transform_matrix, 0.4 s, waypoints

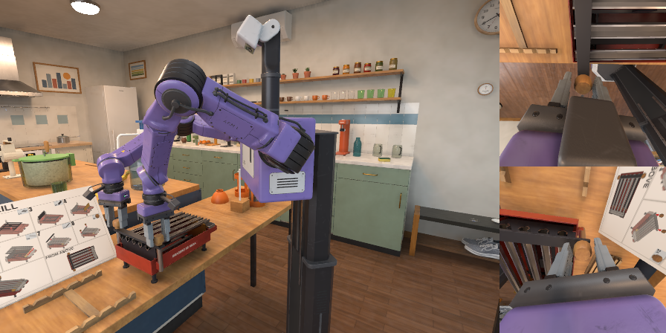R 592 -93 160, 0 -1 -100, 90 -44 0, 42. L 431 65 160, 0 0 -100, -82 -57 0, 42. Base. Camera 295 850 540, -19 -96 -20, -98 20 -1
right matrix: 0.440 0.898 0.001 0.592 0.898 -0.440 -0.006 -0.093 -0.005 0.004 -1.000 0.160; gripper: 0.042
left matrix: 0.570 -0.822 0.002 0.431 -0.822 -0.570 0.000 0.065 0.001 -0.002 -1.000 0.160; gripper: 0.042
base: 0.000 0.000 0.000

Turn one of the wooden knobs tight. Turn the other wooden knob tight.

right matrix: -0.498 0.867 -0.001 0.592 0.867 0.498 -0.005 -0.093 -0.004 -0.003 -1.000 0.160
left matrix: 1.000 0.011 0.001 0.431 0.011 -1.000 0.002 0.065 0.001 -0.002 -1.000 0.160
